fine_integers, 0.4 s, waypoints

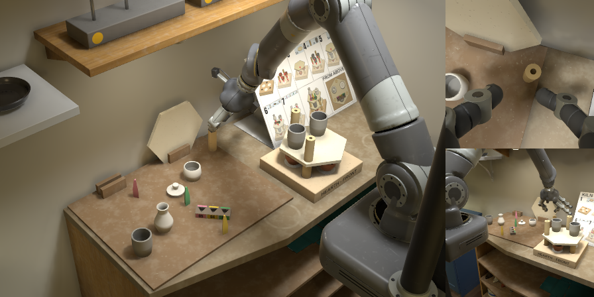R 725 -89 145, 48 11 -87, 23 -97 0, 38, tips 0 -32 176, 30 122 160, 0 29 178, -30 125 157. Base. Camera -350 921 1163, 58 -55 -60, -69 -73 1
72547,-8933,14477,-29707,-3412,-7733,3795,0,-3182,17594,3034,12170,15968,0,2943,17774,-3034,12450,15711,0,0,0

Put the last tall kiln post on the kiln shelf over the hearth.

76595,-10208,12623,-29518,-2881,-8707,3818,0,-3169,17530,3034,12470,15668,0,2983,17783,-3034,12498,15726,-16,0,2
